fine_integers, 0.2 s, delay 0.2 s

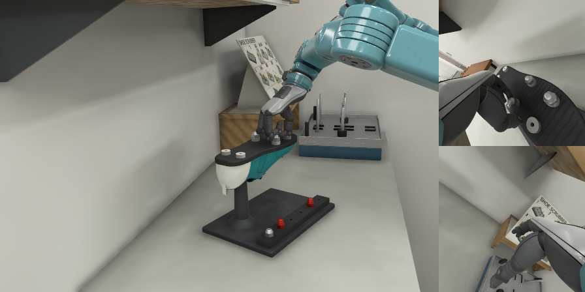R 533 -197 352, 0 0 -100, 100 0 0, 96, tips 15 -12 123, 21 106 124, 4 106 125. L 545 223 195, 0 1 -100, -43 -90 -1, 8, tips 17 -29 106, 18 -62 107, 6 -43 73. Base. Camera 197 1125 470, 47 -84 -28, -88 -48 -5
53306,-19654,35220,-22211,-22195,19,9600,1503,-1201,12308,2122,10562,12426,404,10631,12533,54502,22313,19498,-30576,6947,-8,844,1723,-2928,10587,1784,-6232,10746,603,-4313,7330,0,0,0

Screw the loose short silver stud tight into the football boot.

53237,-19558,35330,-22212,-22202,2,9600,1500,-1198,12309,2123,10560,12426,403,10630,12534,54593,22461,19507,-25962,17744,75,379,1756,-3190,10571,1823,-5809,10629,608,-4317,6800,14,-4,0
